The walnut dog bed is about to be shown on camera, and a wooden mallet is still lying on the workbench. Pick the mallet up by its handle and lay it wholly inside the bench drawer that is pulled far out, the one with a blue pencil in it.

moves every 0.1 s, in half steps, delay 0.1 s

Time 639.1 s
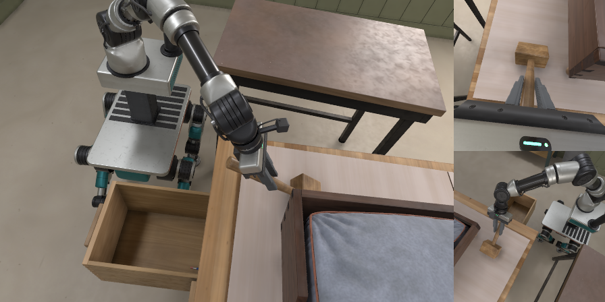C555 R551674349547588495489500401030e469596424

R406432494
R375468490
R363488490500500500500
R360500492
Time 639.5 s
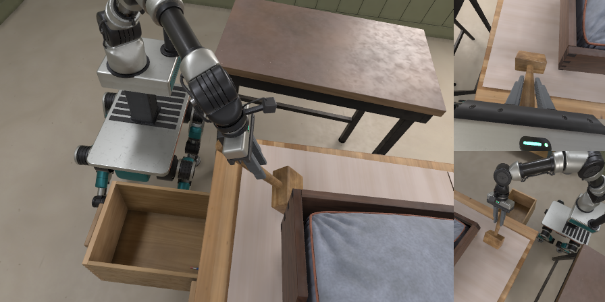C555 R538661348547588495490500400030e461589427

R361504490
R361506490500498500500
R359506489
R358508491499498502500
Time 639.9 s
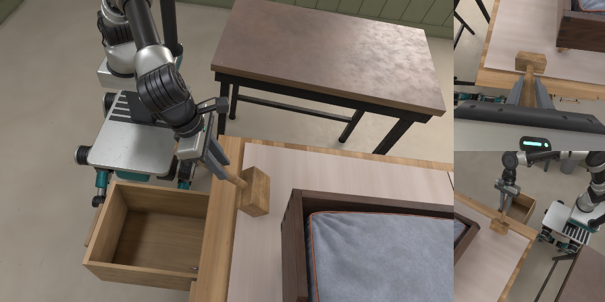C555 R512662346546589496490500400030e448581430

R358506491
R363506490
R369504490500500500500
R383504493
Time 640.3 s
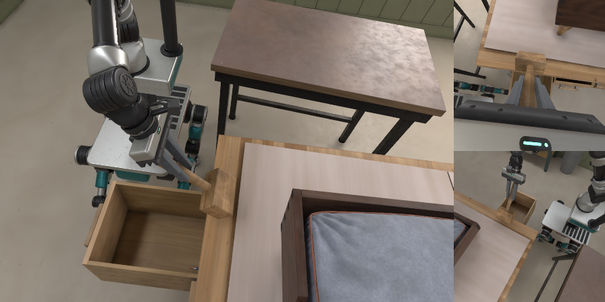C555 R488664344545589496491500400030e440578431

R401504494
R424502495
R445502495
R467500498
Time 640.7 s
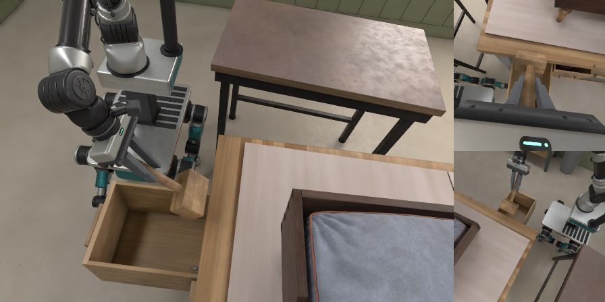C555 R472665343544590496491500400030e435578431

hold
hold
hold
hold
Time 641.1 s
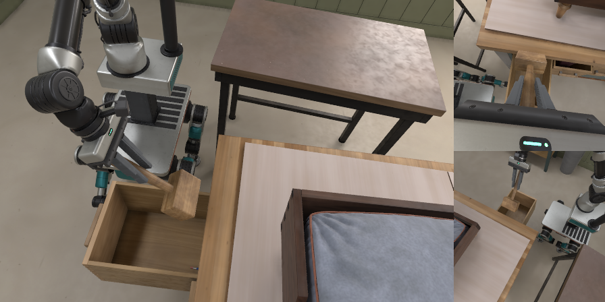C555 R469665343544590496491500400030e434578431

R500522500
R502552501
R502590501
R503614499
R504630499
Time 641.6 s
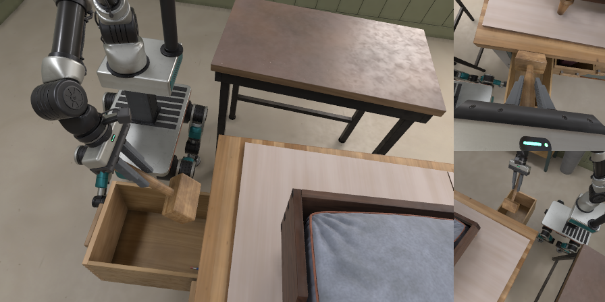C555 R469672343544590496491500400030e435579429

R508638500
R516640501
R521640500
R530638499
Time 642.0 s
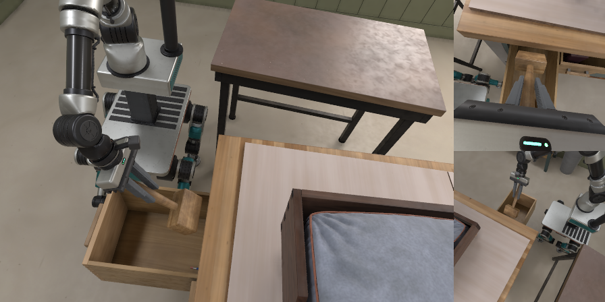C555 R471698343544590496491500400030e436587418

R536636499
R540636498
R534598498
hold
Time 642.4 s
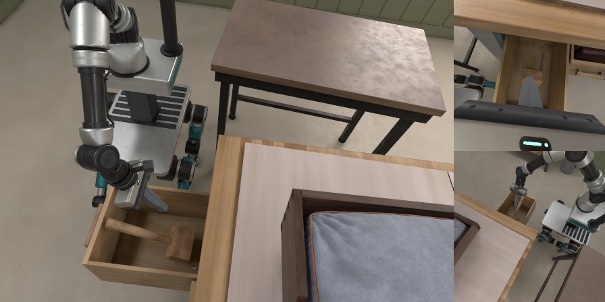C555 R476718342545589496491500400000e438596410

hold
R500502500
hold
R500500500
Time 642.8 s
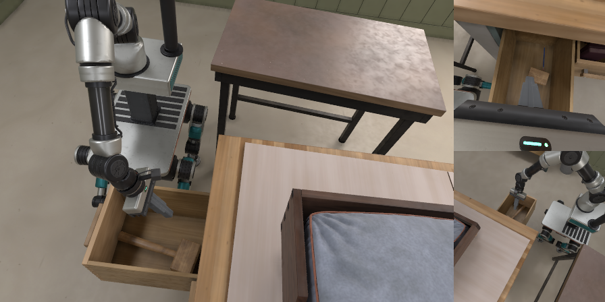C555 R479725342545589496491500400000e439599407

R500500500500500500540
R492516498500502500540
R480540496501504503540
R465574491502506507530
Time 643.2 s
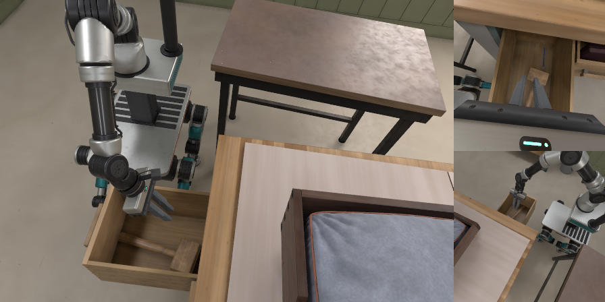C555 R479725342545589496491500400032e438600407

R451602489501510509500
R442622486502514513500
R435630486502518513500
R437632487502518515500
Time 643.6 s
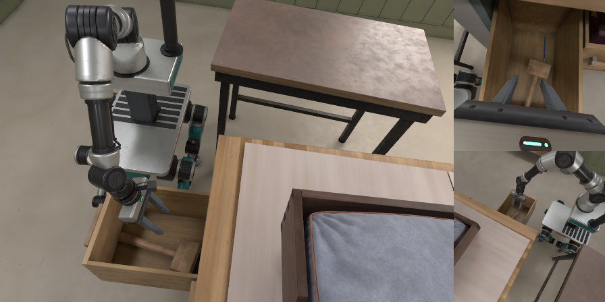C555 R470743340539592495485501401062e438612399

R437630487502518515500
R443618488502516513500
R449604488501512511500
R459580489500508508500
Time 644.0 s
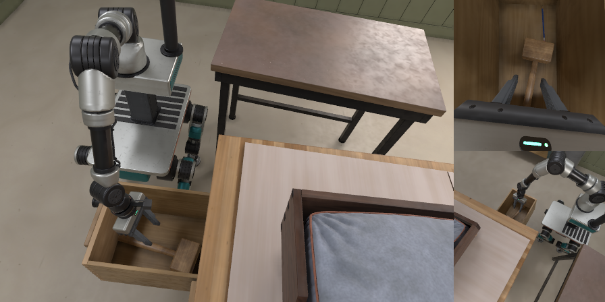C555 R460764338531595493475501403062e437626393

R471560493501506504500
R482536497
R490518497499502502500
hold
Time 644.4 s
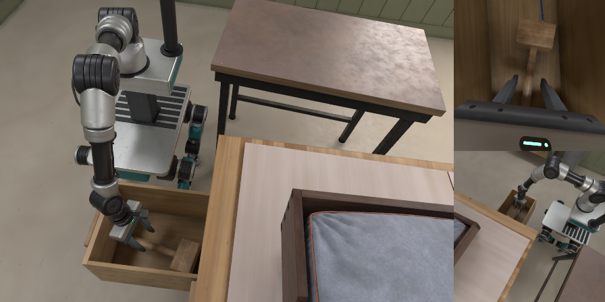C555 R455773337529595492472501404062e436632391

hold
hold
R509524499
R516548497
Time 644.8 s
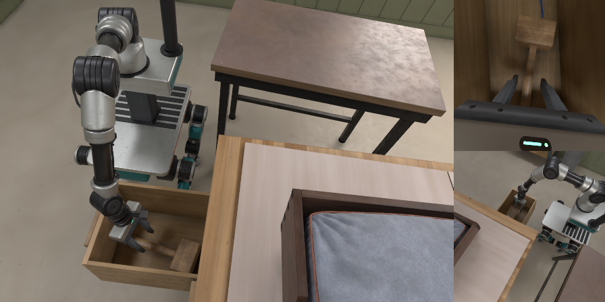C555 R455775337528596492472500404062e436633391

R522570496
R523576495
R519566493
R514552494
